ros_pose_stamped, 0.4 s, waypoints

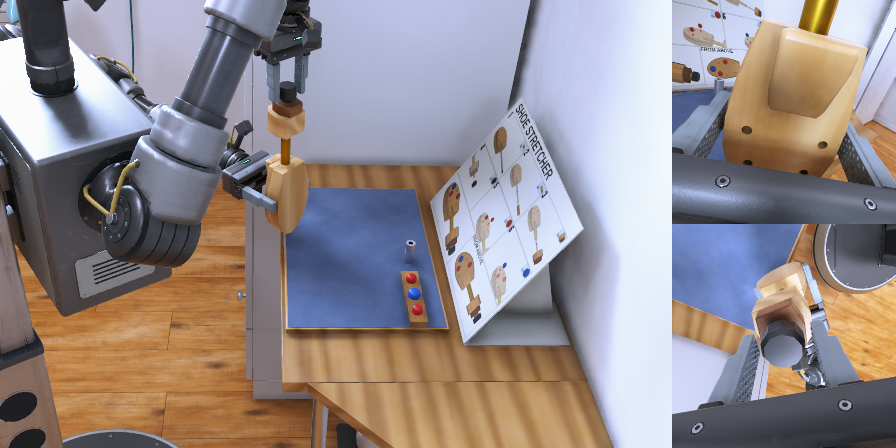R 450 2 343, 0 -1 -100, -99 -10 0, 46. L 453 -5 123, 26 -96 0, -96 -26 1, 87. Base. Camera -272 -1082 1057, 49 62 -61, 81 -58 6
right_pose: {position: {x: 0.4501, y: 0.0016, z: 0.3427}, orientation: {x: 0.742, y: -0.670, z: 0.002, w: 0.004}}
right_gripper: {position: 0.0464}
left_pose: {position: {x: 0.4532, y: -0.0052, z: 0.1230}, orientation: {x: 0.565, y: -0.425, z: 0.559, w: 0.432}}
left_gripper: {position: 0.0874}
base: {forward: 0.0000, left: 0.0000, turn_left: 0.000}

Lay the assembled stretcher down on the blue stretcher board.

right_pose: {position: {x: 0.4498, y: 0.0016, z: 0.3431}, orientation: {x: 0.794, y: -0.608, z: 0.001, w: 0.004}}
right_gripper: {position: 0.0104}
left_pose: {position: {x: 0.4529, y: -0.0054, z: 0.1239}, orientation: {x: 0.565, y: -0.425, z: 0.560, w: 0.433}}
left_gripper: {position: 0.0776}
